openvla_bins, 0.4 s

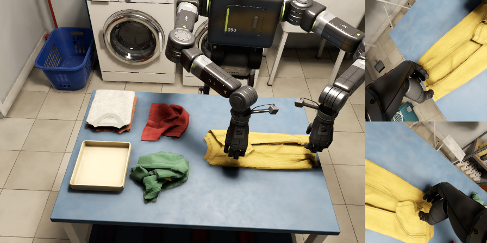R 206 89 1234, 4 33 94, -12 94 -32, 34, tips 15 22 124, 22 71 126, 4 71 125, -13 72 122, -28 74 109. L 471 63 1268, 4 20 98, 10 -98 20, 33, tips 15 -23 124, 21 -71 125, 4 -71 125, -12 -71 121, -28 -74 110. Base. Camera 1034, 2 -69 -73

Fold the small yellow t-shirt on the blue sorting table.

145 106 125 108 94 91 91 128 128 128 128 128 128 128 128 128 128 128 128 128 128 128 130 123 109 99 152 164 88 128 128 128 128 128 128 128 128 128 128 128 128 128 128 128 128 128 128
